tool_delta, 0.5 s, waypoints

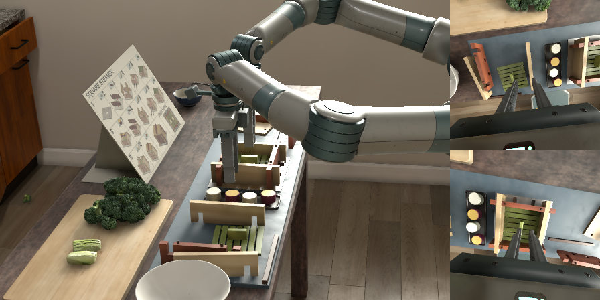R 24 870 1841, -1 100 1, 20 -1 98, 20. L -26 811 1545, 0 100 1, 19 -1 98, 37. Base. Camera 976, -2 44 90, 100 5 0

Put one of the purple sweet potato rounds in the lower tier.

R495691445501499500500 L457593556501501441512 B500500500
